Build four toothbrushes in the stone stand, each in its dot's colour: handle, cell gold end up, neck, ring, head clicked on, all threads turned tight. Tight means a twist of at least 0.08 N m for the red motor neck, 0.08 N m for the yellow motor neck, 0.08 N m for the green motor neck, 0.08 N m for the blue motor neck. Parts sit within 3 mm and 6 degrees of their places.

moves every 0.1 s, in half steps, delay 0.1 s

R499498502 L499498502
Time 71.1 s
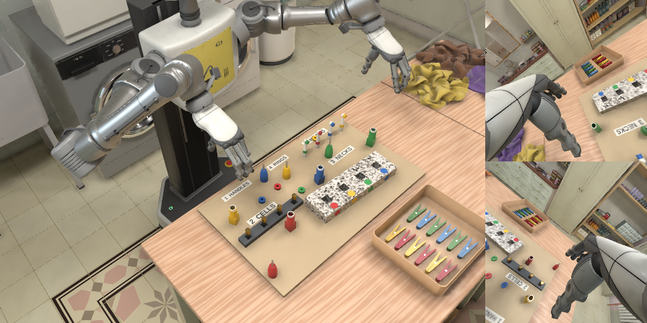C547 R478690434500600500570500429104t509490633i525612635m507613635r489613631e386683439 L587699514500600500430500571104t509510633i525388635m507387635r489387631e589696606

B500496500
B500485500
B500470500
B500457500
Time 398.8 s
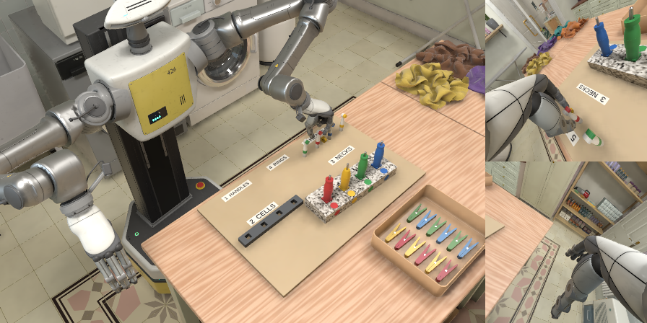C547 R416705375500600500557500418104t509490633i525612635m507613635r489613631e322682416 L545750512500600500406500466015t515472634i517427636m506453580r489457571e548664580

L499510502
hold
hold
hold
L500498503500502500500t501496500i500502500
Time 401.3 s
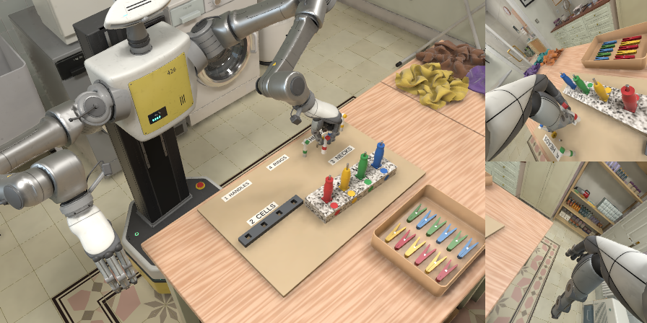C547 R416705374500600500557500418104t509490633i525612635m507613635r489613631e322682416 L544725478501600501400501492000t517460634i517438635m507452570r489455562e542653562

L498444401497520497500t503474489i505525488r500498499
L497452405497518497500t503473488i505526487
L498460413497516497500t503473488i505526488e472494436
L499482435497512497500t503473488
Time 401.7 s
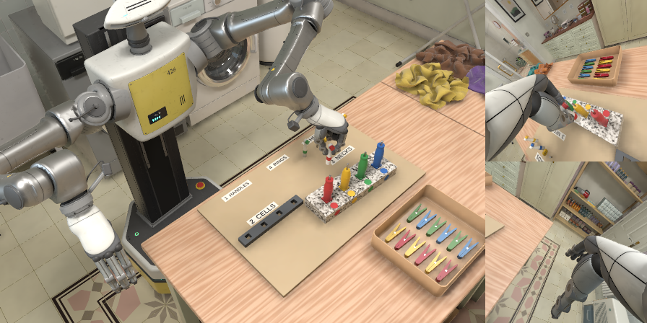C547 R416705374500600500557500418104t509490633i525612635m507613635r489613631e322682416 L544714457502600500400502504000t517459634i518439635m507451568r489453560e537651548

L500504462498508499500t503473488
L501514486498504499500t503473488
L501510498t502481493i503519492
Lt501489496i502512496
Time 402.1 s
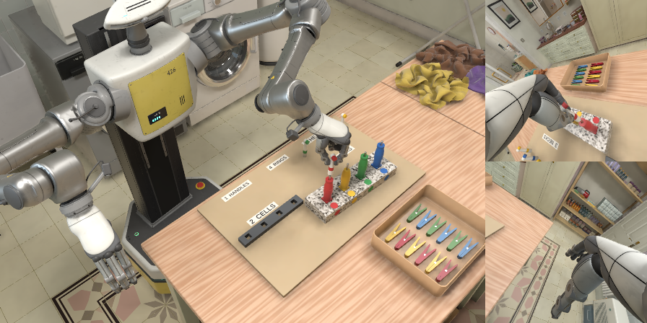C547 R416705374500600500557500418104t509490633i525612635m507613635r489613631e322682416 L544715449503600500400503509000t517459634i517438635m507451568r489453560e534651540

Lt501488496
Lt501488496
Lt502488496
hold
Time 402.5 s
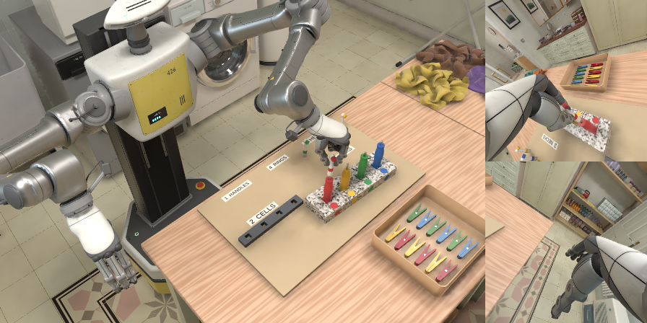C547 R416705374500600500557500418104t509490633i525612635m507613635r489613631e322682416 L543715449503600499400503509000t517460634i518438636m507451568r489453560e534652540

L501500506497500500500
L501504506
L501504506497500500500
L499504504497496500500
L499502504500486500500
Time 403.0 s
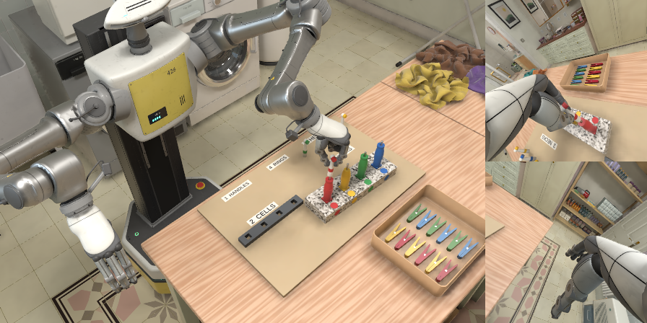C547 R416705375500600500557500418104t509490633i525612635m507613635r489613631e322682416 L544716450503600498400503509000t517460634i518438636m507451568r489453560e535652541

L500502503500478500500
L499502502500474500500
L499502502500474500500
L497502503500474500500
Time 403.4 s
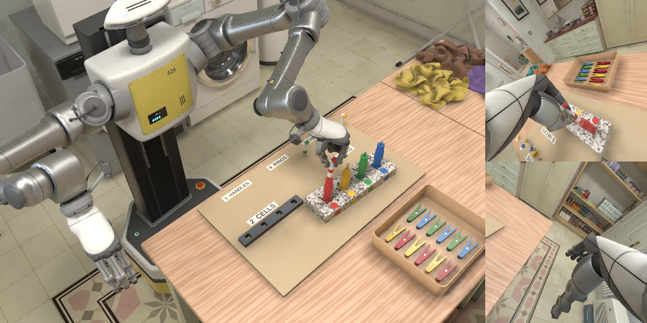C547 R416705374500600500557500418104t509490633i525612635m507613635r489613631e322682416 L544717450503600498400503496000t517460634i518438636m507451568r489453560e533653537

L499502504500474500500
L500504503500480500500
L500506503500488500500
L500506503
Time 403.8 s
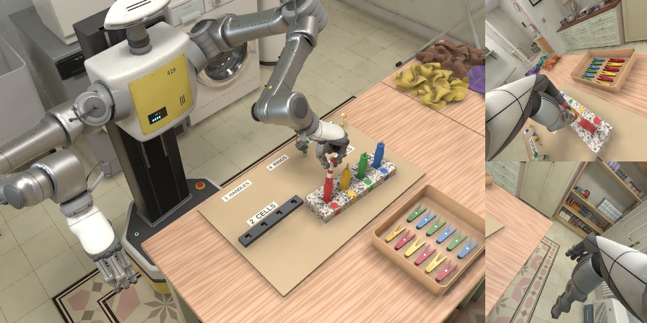C547 R416705374500600500557500418104t509490633i525612635m507613635r489613631e322682416 L543717450503600499402503478000t517460634i518438636m507451568r489453560e531653533

L499506504t502487496i502514495
Lt502484494i502517493
Lt503481493i503519492
Lt503478492i504521491
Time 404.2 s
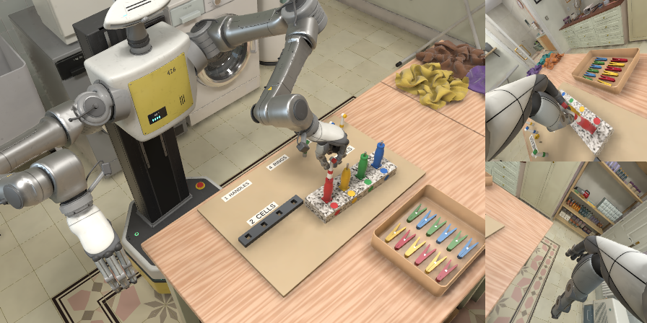C547 R416705375500600500557500418104t509490633i525612635m507613635r489613631e322682416 L543718450504600498403503476000t517460634i517438635m507451568r489453560e531654532

L500504503t504475490i505524489
Lt504470486i505529485
L500506503503500500500t505468484i506531483
L499508502506500499500t505467484i507532483
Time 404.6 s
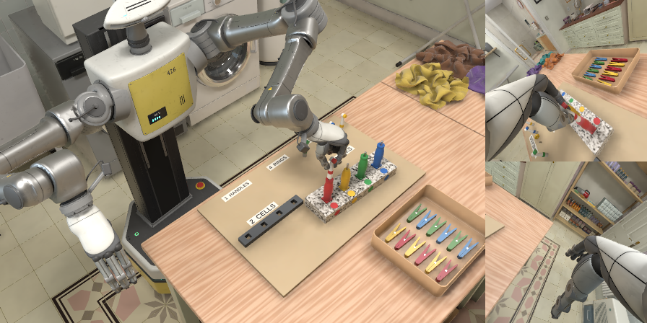C547 R416705375500600500557500418104t509490633i525612635m507613635r489613631e322682416 L543718450504600499403503476000t517459634i517439635m507451567r489453560e531654532

L499510502t505468484
L500514503t505468484
L502518504t505468484
L502516504t505468485
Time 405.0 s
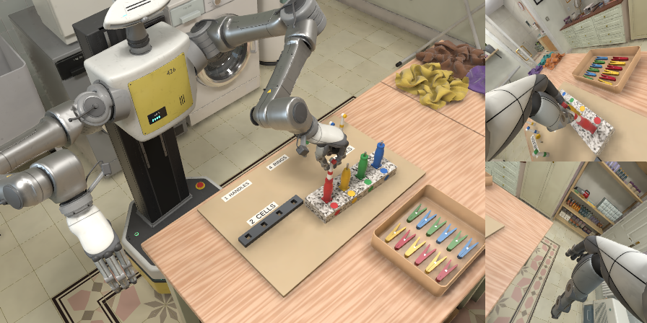C547 R416705374500600500557500418104t509490633i525612635m507613635r489613631e322682416 L543719449504600501403504476000t517459634i517439635m507451567r489453560e530654531

L499518504t505468485
L500520503t505468485
L502524501t505468485e498508490
L503526503t505468485
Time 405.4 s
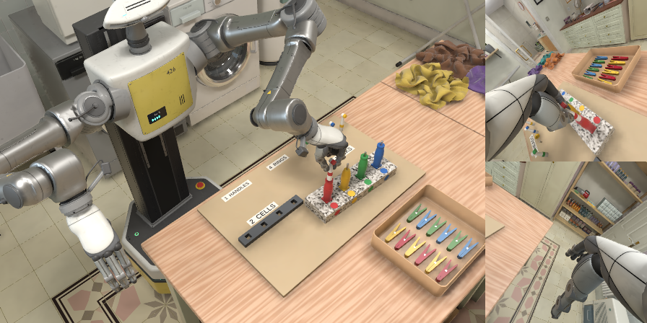C547 R416705375500600500557500418104t509490633i525612635m507613635r489613631e322682416 L543720450504600500403504476000t517458634i517438635m507451567r489453560e531655531

L502528504t504468484
L502522504t504468484
Lt504468484
L502522504t504468484
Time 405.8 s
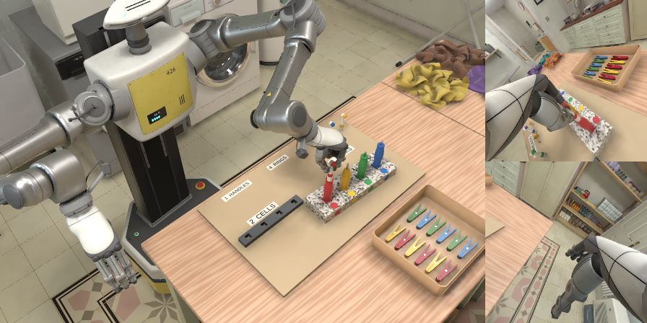C547 R416705375500600500557500418104t509490633i525612635m507613635r489613631e322683416 L543721449505600500403505476000t517458634i517438635m507451567r489453560e530655530

L500522503502500501500t504468484
L500522503t504468484
L502520504t503475489i505525488
L502512504t501491497i502509497
L502502504502500501500t500501500i500500501
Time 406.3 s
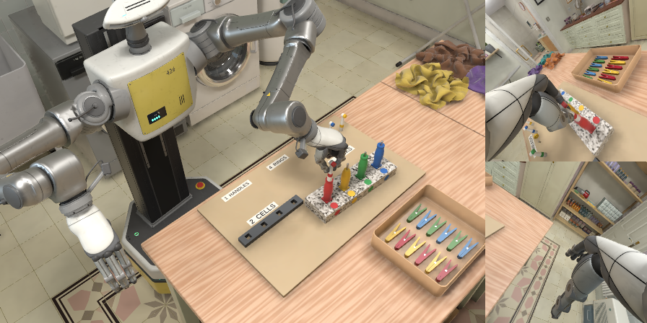C547 R416705375500600500557500418104t509490633i525612635m507613635r489613631e322683416 L543721449505600500403505476000t517458633i517438635m507451567r489453560e530655530

L500498503502498501500i500499500
L500498503t500501500
L499496504500498500500i500500499
L499496504500498500500t500502500i500498500
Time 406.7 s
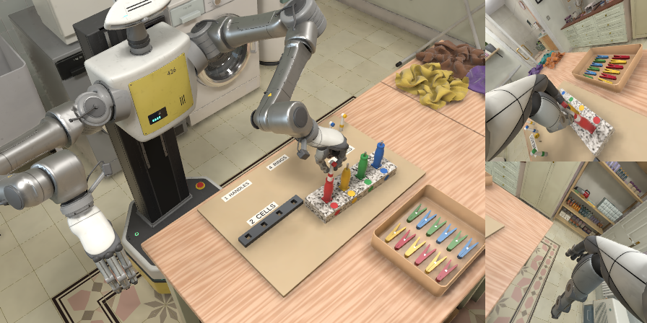C547 R416705374500600500557500418104t509490633i525612635m507613635r489613631e322683416 L543721449504600501403504475001t517461634i517436636m507451567r489453560e530655530

L499496504500498500500t499508500i499494500m500501503r500501503
L500498503500498500500t498511500i499491500m500501505r500501506
L500496503500498500500t499508501i499494500m500501508r500501506
L500492503500498500500m500501507r500501506
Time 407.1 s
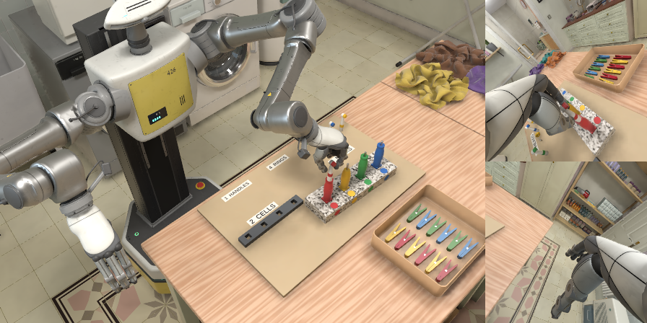C547 R416705375500600500557500418104t509490633i525612635m507613635r489613631e322682416 L543721449504600502404505473010t516468634i517430635m507452570r489454563e530654530

L499478504t500501500m500499504r500502505
L498462506m500500502
L497442513499498502500m500500502r500501502
L496434527m500500502e491464521
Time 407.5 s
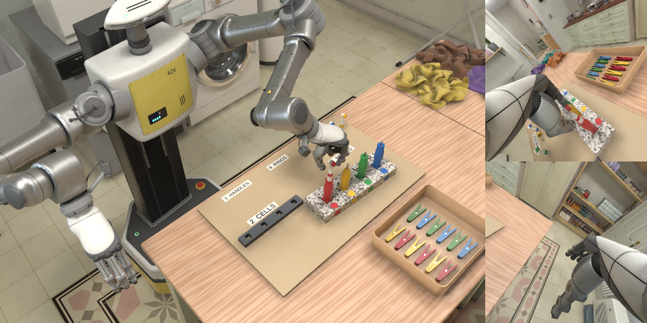C547 R416705374500600500557500418104t509490633i525612635m507613635r489613631e322682416 L543717450504600502404505473015t515471634i516427636m507453577r489456570e529653530

L490468559499496502500m500500502e494452542
L485514588499494502500m500500502e509464559
L484544603499492502500e525486564
L484552603500492503500e530502561
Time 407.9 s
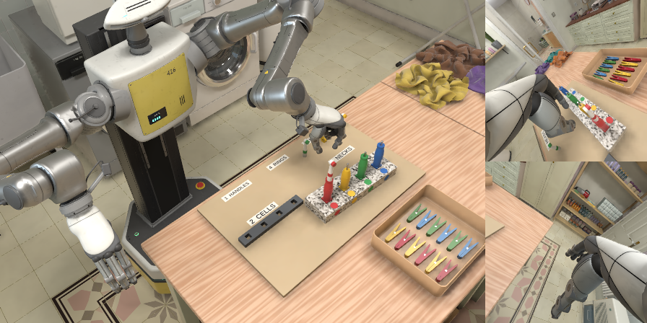C547 R416705374500600500557500418104t509490633i525612635m507613635r489613631e322682416 L541710460504600501405504470015t515471634i516427636m507453579r489457571e529644540

L483556600502492504500e530510558
L483556600502490504500e527512558
L482556601500490503500e526514557
L482556599500492503500e526516557
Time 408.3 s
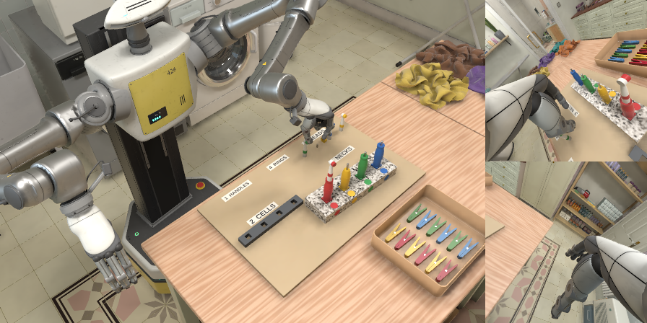C547 R416705374500600500557500418104t509490633i525612635m507613635r489613631e322682416 L538722480502600500407502464015t515471634i516427636m507453580r489457571e535645553

L484558590500494503500e523522547
L487560577500494503500e521526535
L491552552500496503500
L494540529
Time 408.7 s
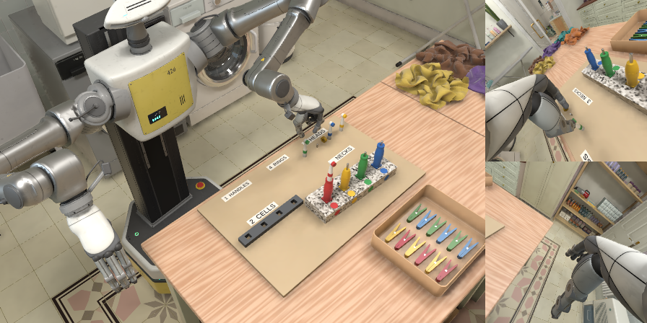C547 R416705375500600500557500418104t509490633i525612635m507613635r489613631e322682416 L534733498501600499408501460015t515471634i516427636m507453580r489457571e540648564

L497520513
hold
L500500503500498500500
hold
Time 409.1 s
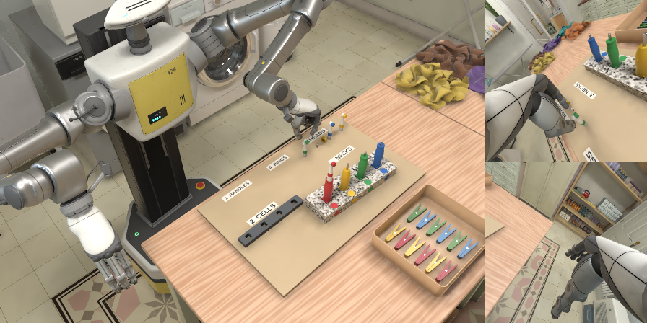C547 R416705374500600500557500418104t509490633i525612635m507613635r489613631e322682416 L533739502500600500409500459015t515471634i516427636m507453580r489457571e541651565

hold
L500508503
L500518503
L500532503
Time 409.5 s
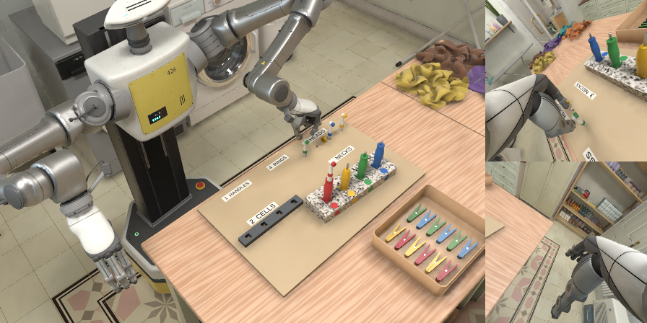C547 R416705375500600500557500418104t509490633i525612635m507613635r489613631e322682416 L533740502500600500409500458015t515471634i516427636m507453580r489457571e541651565

L500540503
L500542503
L499536502
L499528502
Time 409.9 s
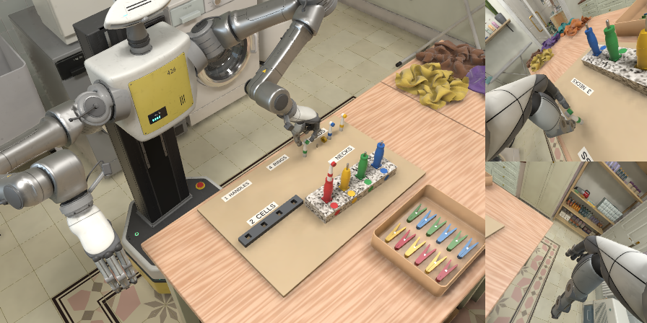C547 R416705374500600500557500418104t509490633i525612635m507613635r489613631e322682416 L534747502500600500409500458015t515471634i516427636m507453580r489457571e543656562

L499518504
hold
L500502503
hold
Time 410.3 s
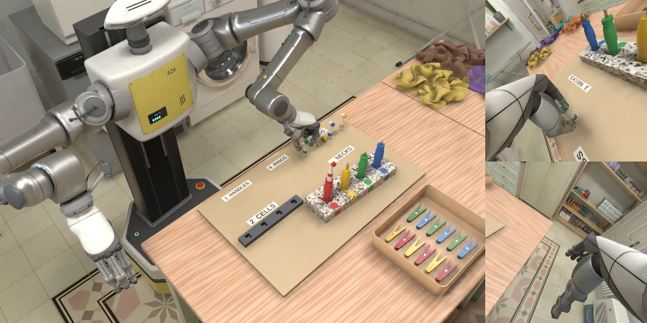C547 R416705374500600500557500418104t509490633i525612635m507613635r489613631e322682416 L533752502500600500409500458015t515471634i516427636m507453580r489457571e544659561

hold
hold
hold
L500498503500502500500t500499500i500502500
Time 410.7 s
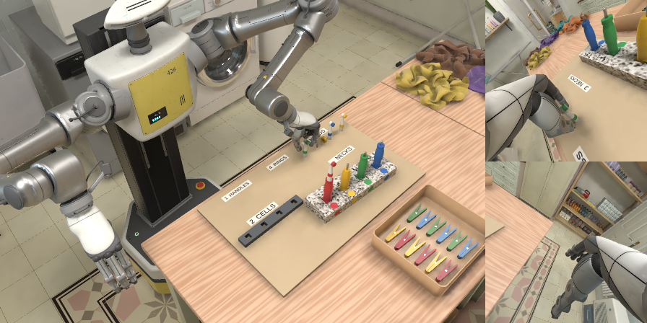C547 R416705374500600500557500418104t509490633i525612635m507613635r489613631e322682416 L533752502500600500409500458015t515471634i516427636m507453580r489457571e544659561

Lt500496500i500505500
L497498503500502500500i500506500
L497498503500502500500t500496500i500506500
Lt501497500i501506500
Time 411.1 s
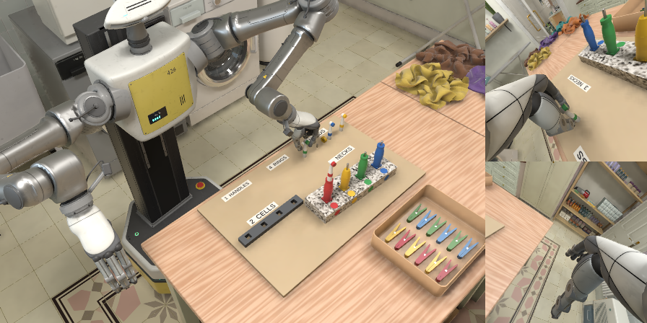C547 R416705375500600500557500418104t509490633i525612635m507613635r489613631e322682416 L533752502500600500408500460009t516468634i516432636m507453580r489457571e544659561

L500500503500502500500t501497500i501506500
L500500503500504500500t501497500i501506500
Lt501497500i501506500
L500498503t501496501i501506500
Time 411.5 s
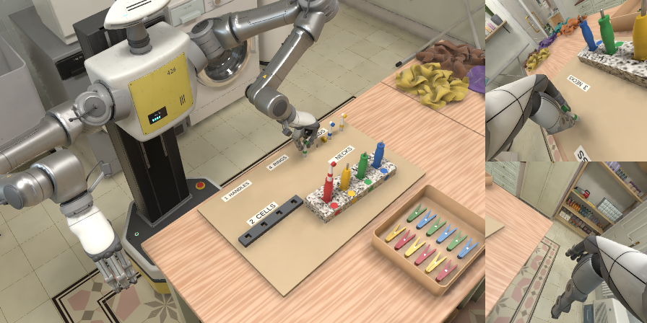C547 R416705374500600500557500418104t509490633i525612635m507613635r489613631e322682416 L533752502500600500408500462002t516465634i517439636m507453580r489457571e544659561

L500496503499502502500t500495499i501507498
L500486503t501485495i502517493m500500497r500500498
L503472500500502500500t503475489i505525487r500500497e492480506
L516452490498504499500t503472488i505526486m500500496r500500497e488472511
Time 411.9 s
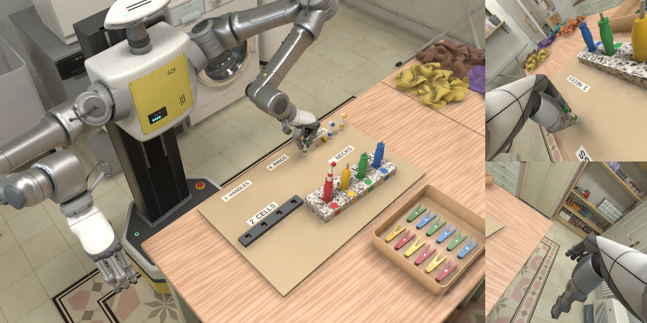C547 R416705374500600500557500418104t509490633i525612635m507613635r489613631e322682416 L533750502499600500407499463000t516464634i518442636m507453578r489457570e544658562

L529440477501508498500t503474490i505525489m500500497r500500497
L545434464501514498500t501484495i503517494m500500497r500500497
L557436456500518497500t501488496i502514495m500500497r500500497
L563438451498518499500t501486496i503516494m500500497r500499497
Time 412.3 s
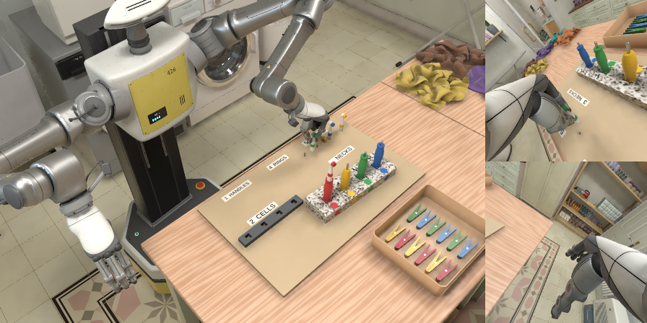C547 R416705374500600500557500418104t509490633i525612635m507613635r489613631e322683416 L540738496500600501405500470000t516463634i517441636m507453574r489457566e542653565

L564438449498518499500t501483494i503519492m500500497r500499497
L564440449500520497500t502480493i504521491m500500497r500499497e494488492
L563440448498520496500t502477491i504524489m500500497e493488489
L563440448498520496500t502474490i505526488m500499497r500499498e494494485
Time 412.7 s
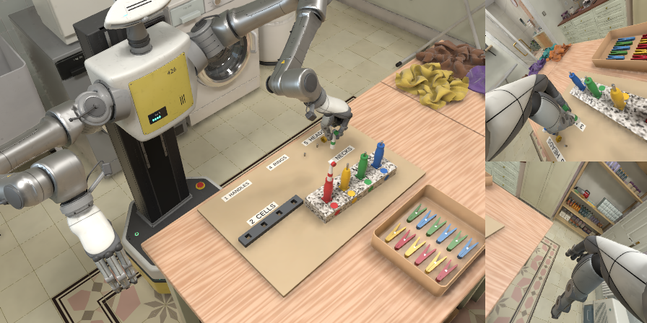C547 R416705375500600500557500418104t509490633i525612635m507613635r489613631e322682416 L554725485501600501401501483000t516463634i518442636m507453570r489455562e541650566

L564442449498518496500t503472489i505528486e495498483
L562450450497518497500t503472489m500499499r500498499e498502477
L555462455497516497500t503472489e499506476
L541484469497514497500t503472489
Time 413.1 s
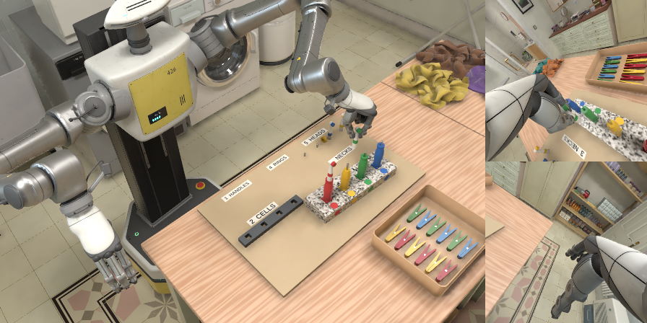C547 R416705374500600500557500418104t509490633i525612635m507613635r489613631e322682416 L567714474502600500400502496000t516462634i518442636m507452568r489454560e540649563

L525504482500508497500t503472489
L511510493498504499500t503473489
L503508500t502480492i503522490
L500504503498500499500t501488496i502514495
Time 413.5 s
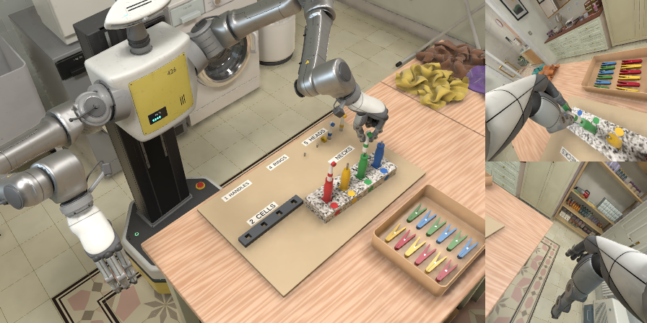C547 R416705374500600500557500418104t509490633i525612635m507613635r489613631e322682416 L572714470503600500400503501000t516462634i518442636m507452568r489453560e540651560

Lt501488496
Lt501487496
Lt501487496
L499500504
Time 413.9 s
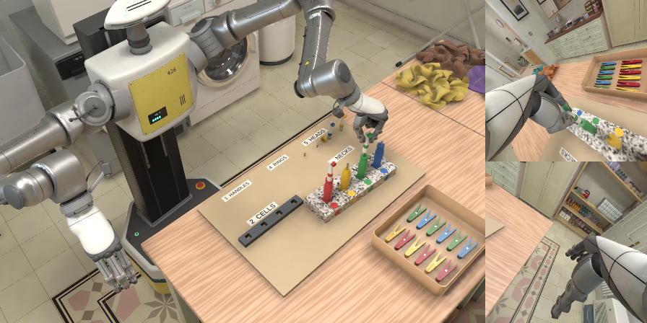C547 R416705374500600500557500418104t509490633i525612635m507613635r489613631e322682416 L572715469503600500400503501000t516463634i519441636m507452568r489453560e540651560

L501500506
L501502506501500498500
L502502504501498498500
L500504503501494498500
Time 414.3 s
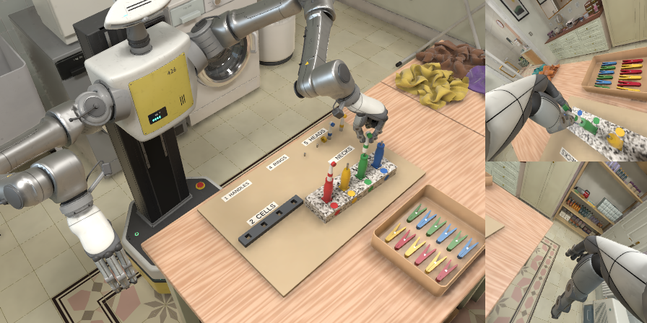C547 R416705375500600500557500418104t509490633i525612635m507613635r489613631e322682416 L572715470504600500400504501000t516463634i519441636m507452568r489453560e540651560

L500502503500480500500
L499502504500468500500
L497502503500464500500
L499504502500464500500
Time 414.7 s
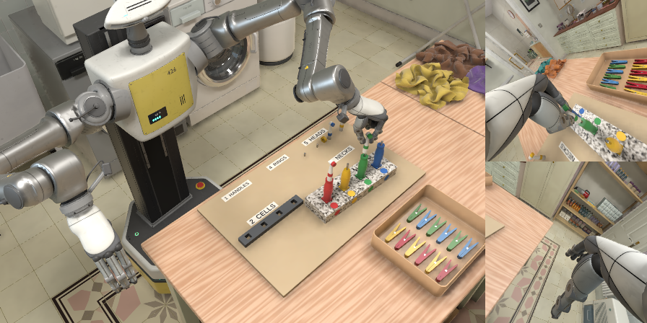C547 R416705375500600500557500418104t509490633i525612635m507613635r489613631e322682416 L572716470504600501401504485000t516463634i519441636m507452568r489453560e540651556

L500504503500462500500t503485496i502516494e485500452
L499506504502464501500t503483494i502519492
L499508504502472501500t503479493i502521491
L500510503500482500500t504477491i505523489
